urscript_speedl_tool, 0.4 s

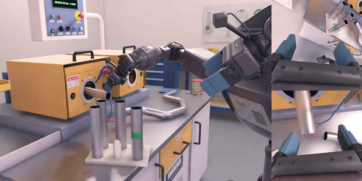R -131 286 1348, -48 74 47, 48 -23 85, 94. L 171 107 585, -70 59 39, 29 -27 92, 94. Camera 535, 0 23 97, 100 2 0

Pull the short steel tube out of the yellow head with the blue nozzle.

speedl(in_tool([0.013, -0.060, 0.045, -0.10, -0.04, 0.03]), a=5) # right
rq_move(0) # right
speedl(in_tool([0.004, -0.019, 0.048, -0.11, -0.08, 0.00]), a=5) # left
rq_move(0) # left
